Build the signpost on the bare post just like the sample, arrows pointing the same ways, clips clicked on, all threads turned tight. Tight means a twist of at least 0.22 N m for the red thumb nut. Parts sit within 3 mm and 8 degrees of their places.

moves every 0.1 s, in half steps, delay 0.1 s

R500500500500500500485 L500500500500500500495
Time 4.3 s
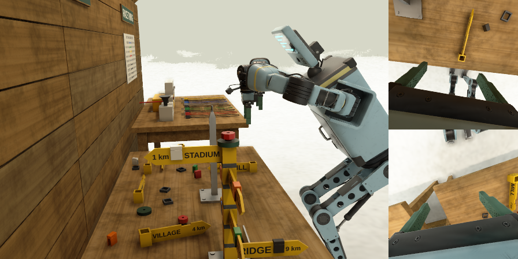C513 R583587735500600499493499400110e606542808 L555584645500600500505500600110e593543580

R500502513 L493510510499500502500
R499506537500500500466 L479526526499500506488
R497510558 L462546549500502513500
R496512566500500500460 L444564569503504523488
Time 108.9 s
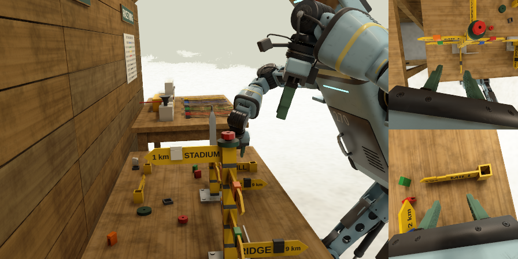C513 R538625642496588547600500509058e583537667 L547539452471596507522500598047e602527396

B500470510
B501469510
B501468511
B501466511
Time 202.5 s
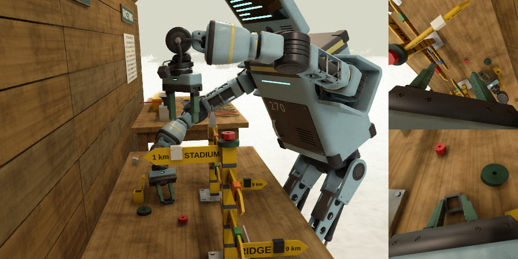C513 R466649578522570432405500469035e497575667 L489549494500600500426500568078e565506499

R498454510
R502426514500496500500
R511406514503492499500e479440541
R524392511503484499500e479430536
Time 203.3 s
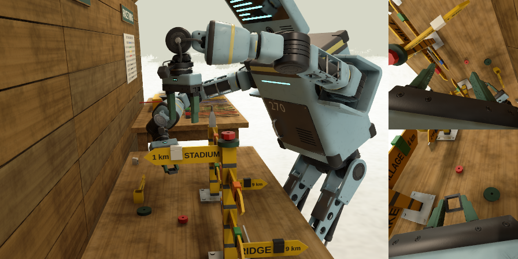C513 R474612581533572439412500452035e491552681 L489549494500600500427500568078e565506499

R553382505504460502500e488440492
R553382505504458502500e490446484
R552380506502456501500e490448478
R550380510502452501500
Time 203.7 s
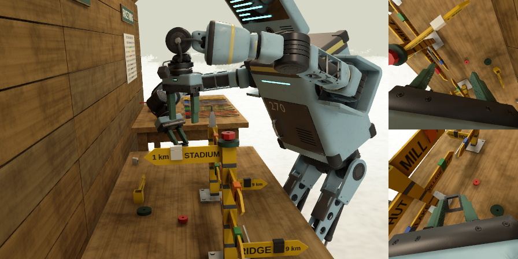C513 R485587582548574452429500429035e489540678 L489549494500600500427500568078e565506499

R549380514501448498500
R550380516499442497500
R555388519500436496500
R570412521499432493500e499460445
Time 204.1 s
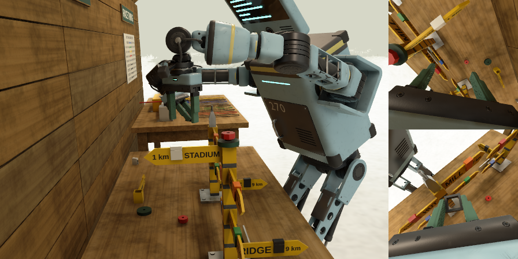C513 R496561585563573474462500407035e487530669 L489549494500600500427500568078e565506499

R580440523500436491500
R569474516499454493500
R552496511500474496500
R526504505499488497500
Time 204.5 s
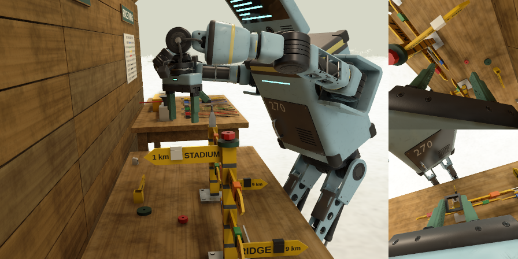C513 R511551589571570501501500400035e487527662 L489549494500600500427500568078e565506499

R508502502
hold
hold
R501508494503502499500
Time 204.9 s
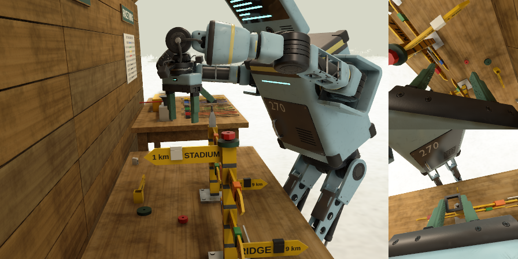C513 R513551589572570503505500400035e487528662 L489549494500600500427500568078e565506499

R501520487503504497500
R502538490
R499552497
R497558501
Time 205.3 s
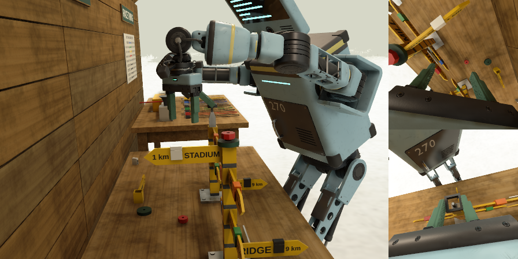C513 R514557588573569503503501400035e487530661 L489549494500600500427500568078e565506499

R500560500
R500554500
R500546500e500516500
R501540498e501512503
